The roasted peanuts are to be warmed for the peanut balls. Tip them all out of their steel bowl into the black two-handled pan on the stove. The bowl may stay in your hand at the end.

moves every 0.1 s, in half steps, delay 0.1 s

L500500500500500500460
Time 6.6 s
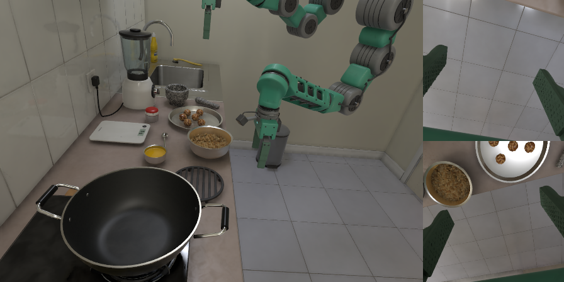C531 R500543523500600500500500600104e579509565 L550617427500600500500500600104e629577474

R499502506 L491500512500498500460
R501502514 L479498528497496500460
R501506532e504520515 L464496549496494498500
R500508547e504530522 L453494565494494499460
R499514566e507532530 L444492576494492499460
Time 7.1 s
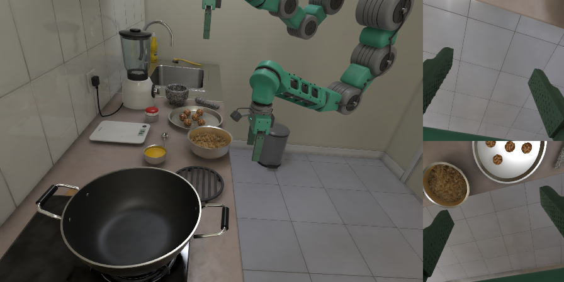C531 R500544527500600500500500600104e580511567 L545616434501600498497502600085e628577474

R500514577 L439492585493490498464
R500516587 L435492588493488498500
R499518593 L434494589492488499500
R500520597 L434494589492488499500
R499520600 L434494589492486499500
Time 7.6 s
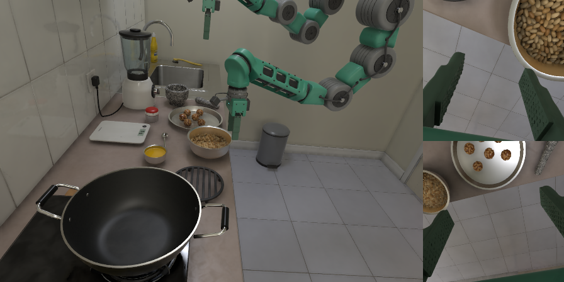C531 R500548548500600500500500600104e583518577 L529614456503600491487509599064e619574475

R499518596 L433494587490486497500
R499516590 L434496586489484498500
R499516580 L435498588489484498500
R500514570 L438500588489482498500
R499510553 L437502586486478498500
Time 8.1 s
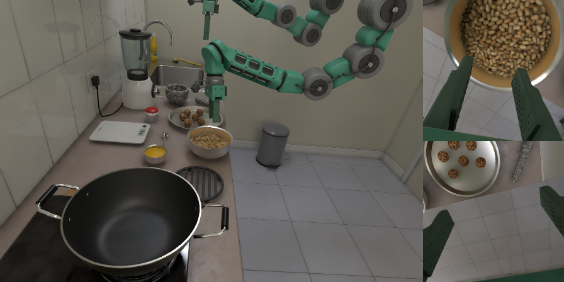C531 R500552571500600500500500600104e587523587 L512614478508598482474519595045e602568481

R499506536e505496514 L436504585485476496500
R500504520e504492505 L446508572484476495500e419450545
R500502507 L459510553483476497500
L475516533486480498500
L484518519492488499500
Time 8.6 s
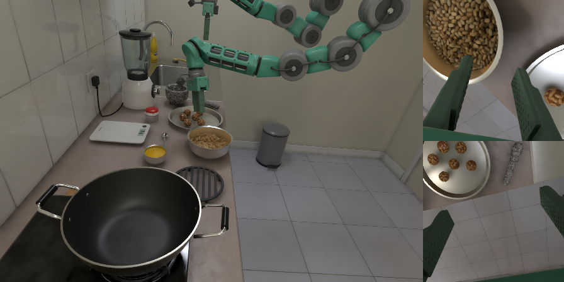C531 R500554578500600500500500600104e588523590 L500615495516595472458533585045e582555492

L492518509
hold
L500502500
L500500500
hold
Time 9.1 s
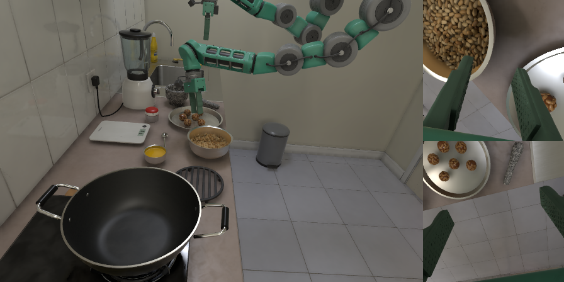C531 R500554578500600500500500600104e588523590 L497618498518593469453536581045e577552494

L502504499
L509520488
L515538476500498500485
L519554471
L515562474
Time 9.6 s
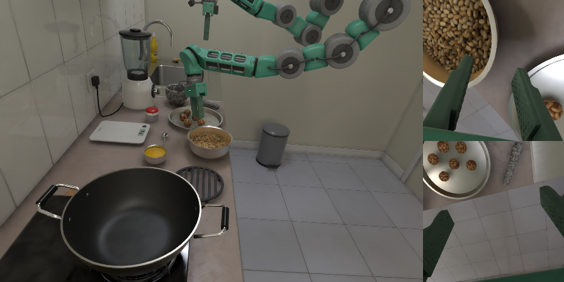C531 R500554578500600500500500600104e588523590 L499623495518593469453536581045e579554493

L513564478
L513564478
L511554482
L508540487
L502520493
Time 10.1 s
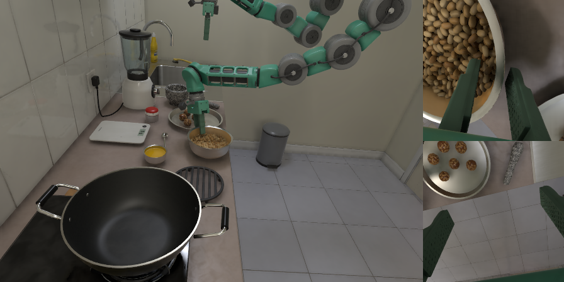C531 R500554578500600500500500600104e588523590 L503639490518593469453536580030e581559490

L502506499
hold
L500500500500500500470
L500500500
hold
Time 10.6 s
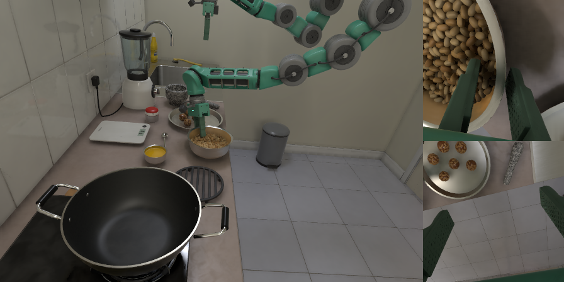C531 R500554578500600500500500600104e588523590 L503640489518593469453536581030e582560490

hold
hold
hold
hold
hold
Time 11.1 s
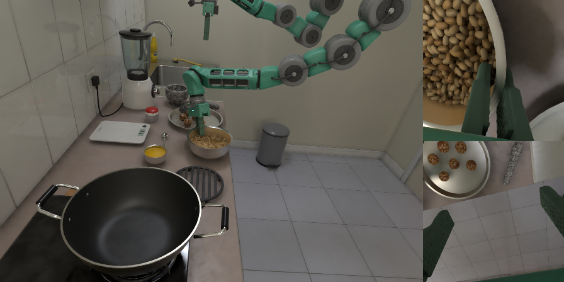C531 R500554578500600500500500600104e588523590 L503640489518593469453536581008e582560490

L499496498
L499488498
L499478498
L498462497
L498448497
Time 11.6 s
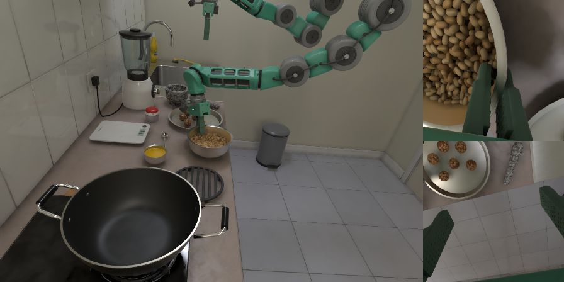C531 R500554578500600500500500600104e588523590 L503638489517594471453534581008e583560490

L497430500
L497422500
L497424500
L499432498
L502444499
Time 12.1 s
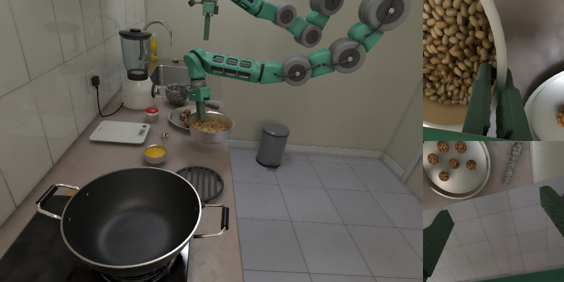C531 R500554578500600500500500600104e588523590 L503622489517594470452534581008e585559489

L499458498
L499476498
hold
hold
hold
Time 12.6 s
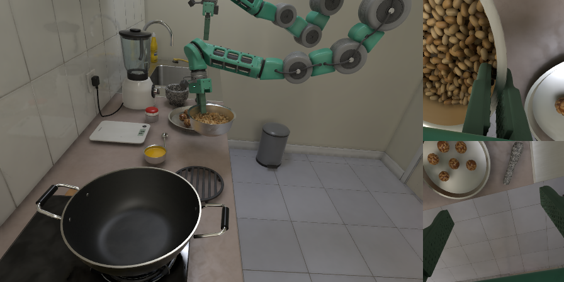C531 R500554578500600500500500600104e588523590 L503615489517594470453534581008e585557489

L499496498496500498500
hold
hold
L500496500496500498500
hold
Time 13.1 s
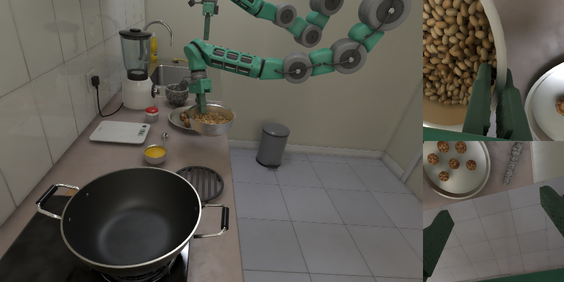C531 R500554578500600500500500600104e588523590 L503615489518594470453535581008e585557489

hold
L499496498496500498500
B501502499
B504509496
B510521492
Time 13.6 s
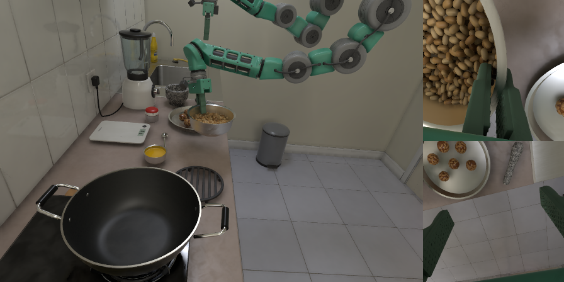C531 R500554578500600500500500600104e588523590 L503615489518594470453535581008e584556489

B516533488
B521544484
B525551481
B527555479
L499496498 B528556478
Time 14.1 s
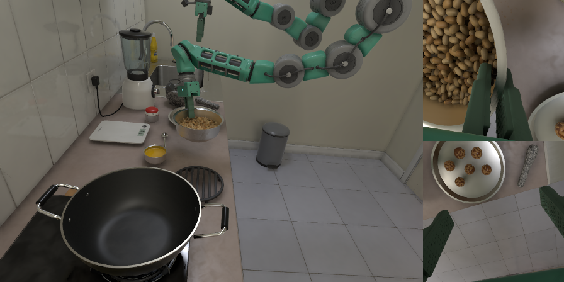C531 R492554564500600500505500600104e582523574 L490615476516593468457536583008e573556474

B527554479
B524549481
B520541484
B516532487
B510520492
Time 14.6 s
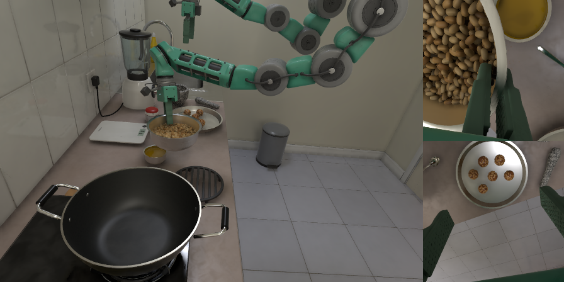C531 R481554548500600500512500599104e570523550 L472615460514593467464536586008e554556451

B504508497
hold
hold
hold
hold
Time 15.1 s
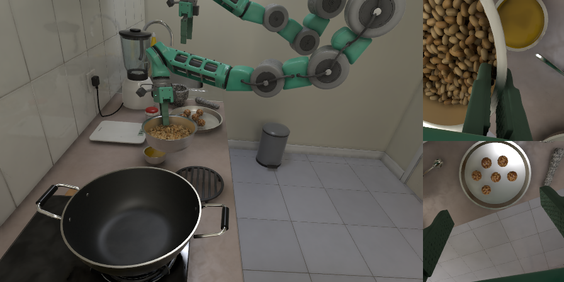C531 R479554546500600500513500599104e568523546 L470615458514594467464535586008e551556447

hold
hold
hold
L494484489496498499500
L489470477496494499500
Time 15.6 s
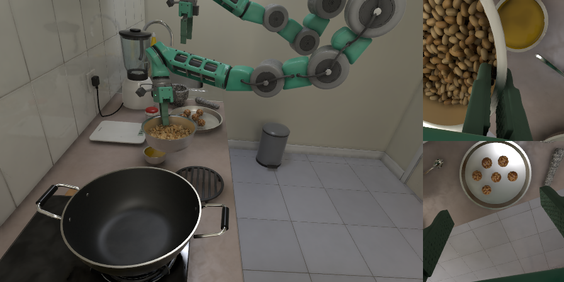C531 R479554546500600500513500599104e568523546 L470615458514593467464535586008e551556447

L481452463497492500500
L479444453497490500500
L477432442496488499500
L471426433496486499500
L467420426497484500500
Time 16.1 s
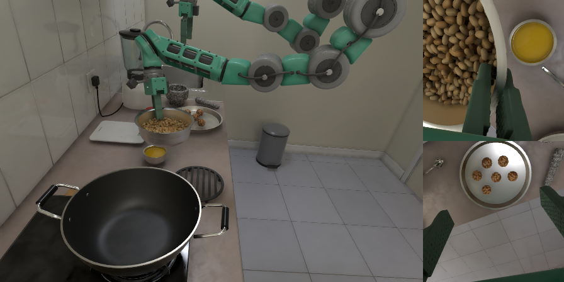C531 R479554546500600500513500599104e568523546 L466603447517593468457536583008e547551444

L468424425499484499500
L470426423499484501500
L468428425501486504500
L465428425506486509500
L465430425508486511500
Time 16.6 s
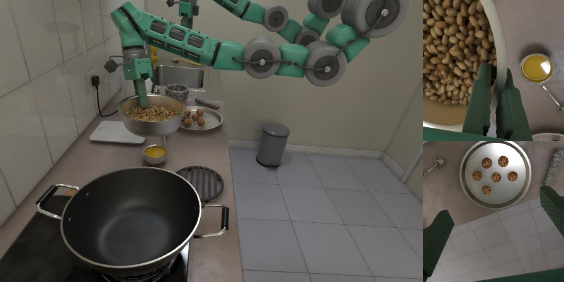C531 R479554546500600500513500599104e568523546 L457584428518595474445532577008e539539436

L465430425513486516500
L464436423515486519500
L464440418518486519500
L464444415518488519500
L464452412520488520500
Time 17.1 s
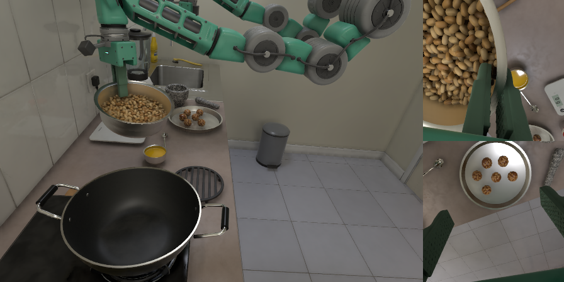C531 R479554546500600500513500599104e568523546 L448569408505599491432510572008e536532424

L464460409520486520500
L466468405521486519500
Re500502500 L467472406521488519500e498460435
L471480411520494520500e501468438
L477484419517498520500e503480443
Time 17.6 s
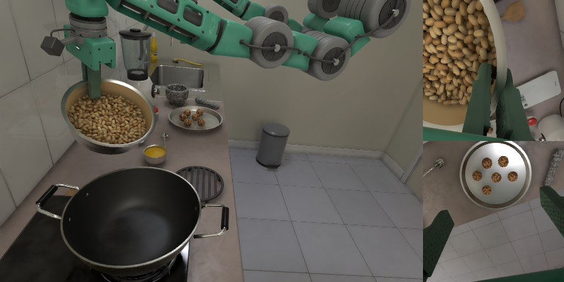C531 R479553546500600500513500599104e568523546 L439561385486598511425483564008e534525408

L482490436513500516500e503488455
L486490455508498511500
L490492476
L496496490500500500500
hold
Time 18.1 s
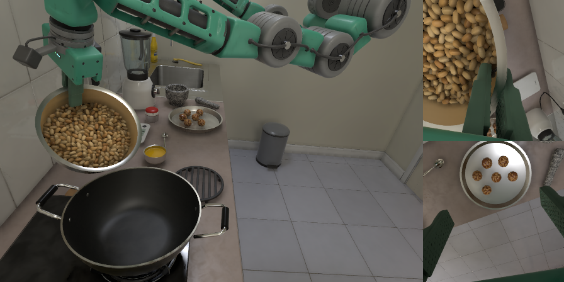C531 R479554546500600500513500599104e568523546 L436559372475595520427468561008e535521398

hold
L501494499500500500500
hold
hold
hold
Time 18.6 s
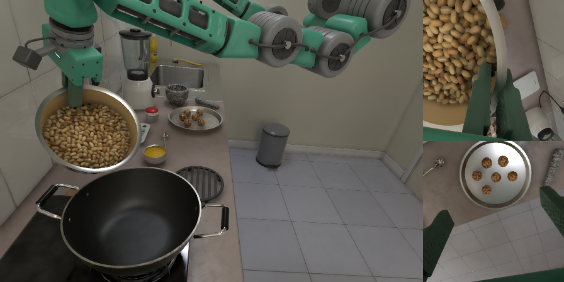C531 R479554546500600500513500599104e568523546 L436559372475595521428468561008e535521398

hold
hold
L503494497503500503500
L506490494508500509500
L513486487514500514500
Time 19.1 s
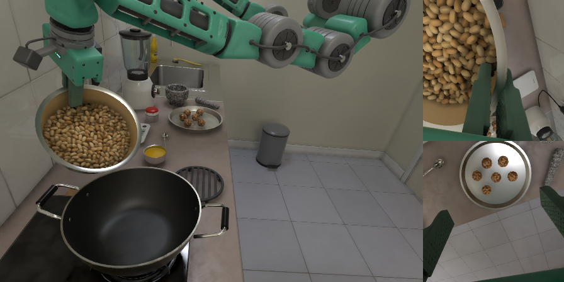C531 R479554546500600500513500599104e568523546 L436559372473594522428465560008e535522398

L517482483517500520500
L520480480518500521500
L523482480518500521500
L523484480517500520500
L523484480517500520500
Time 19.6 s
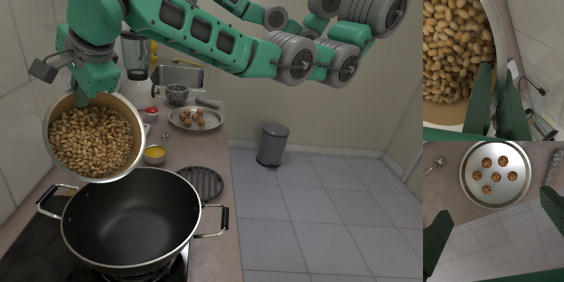C531 R479554546500600500513500599104e568523546 L441555368457582536437443553008e544529394

L521486479517500520500
L523484478517500520500
L526484478517500520500
L526486478517500520500
L526486478517500520500
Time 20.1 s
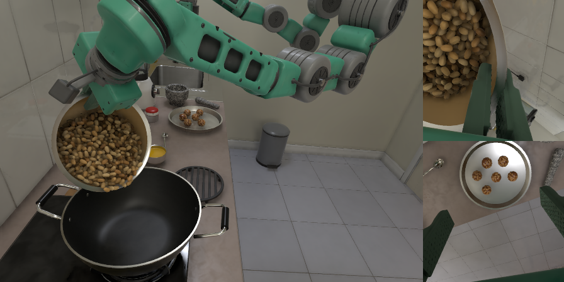C531 R479554546500600500513500599104e568523546 L446553363444569547447427544008e552537390

L526484475515500519500
L529484475515500519500
L529484475517500520500
L530488473517500520500
L531490472517500520500
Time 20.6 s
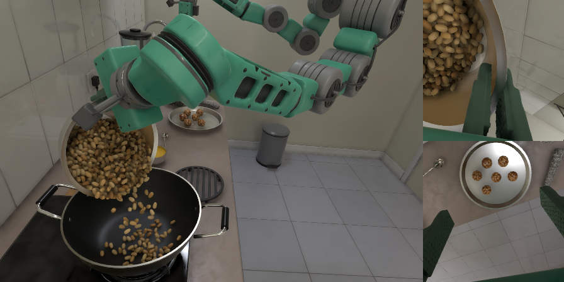C531 R479554546500600500513500599104e568523546 L454549357433548557463412530008e560542387

L533490471518500521500
L533492471518500521500
L533492471518500521500
L533494471517500520500
L533494471517500520500
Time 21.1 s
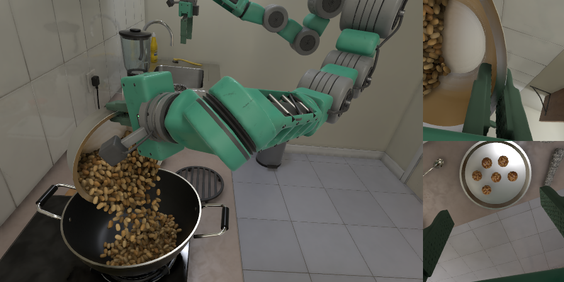C531 R479554546500600500513500599104e568523546 L462548350426528562478404518008e566546385

L534498472518500521500
L534500472518500521500
L533502471517500520500
L531502472517500520500
L530504473517500520500
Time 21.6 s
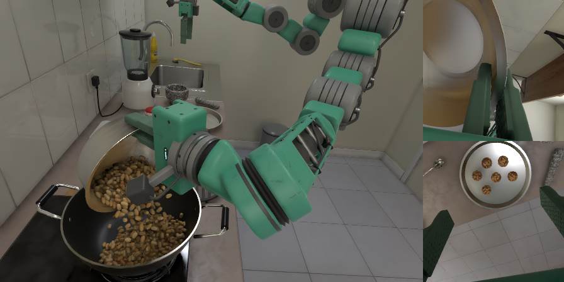C531 R479554546500600500513500599104e568523546 L471547342423503564498400502008e570548382

L530506476515500519500
L527508476514500517500
L519504485510500513500
hold
hold
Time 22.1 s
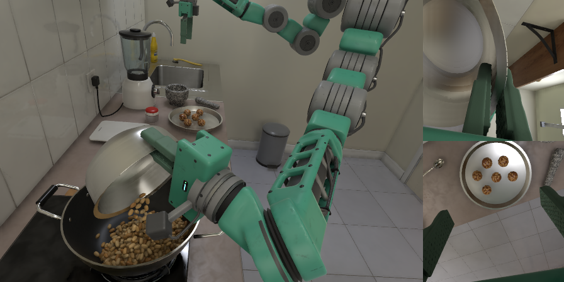C531 R479554546500600500513500599104e568523546 L478549337424486563511401491008e572549379

hold
hold
L499500499501500501500
hold
L500498500
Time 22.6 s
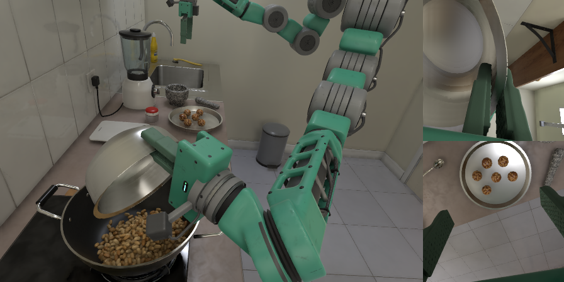C531 R479554546500600500513500599104e568523546 L478549337424485563512401490008e572549379

hold
hold
L487496510493500493500
L473494521485500481500
L464490529479502476500
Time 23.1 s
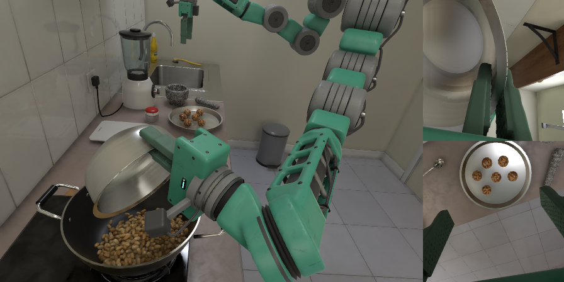C531 R479554546500600500513500599104e568523546 L476549338424489564508401493008e572549379

L463494531478502471500
L461494532478500471500
L461496532475498471500
L463498531476500473500
L463496531475500471500
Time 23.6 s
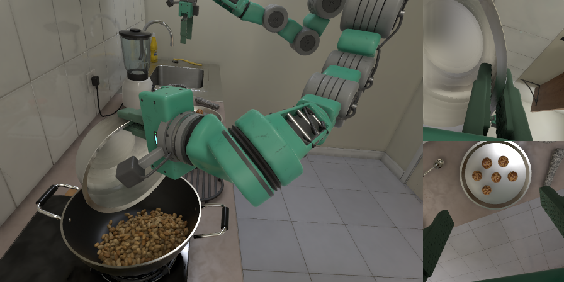C531 R479554546500600500513500599104e568523546 L468548346425518563486402511008e569547383

L463498528475500471500
L464500529476500473500
L466506528478500471500
L466504528476500470500
L467506527475500471500
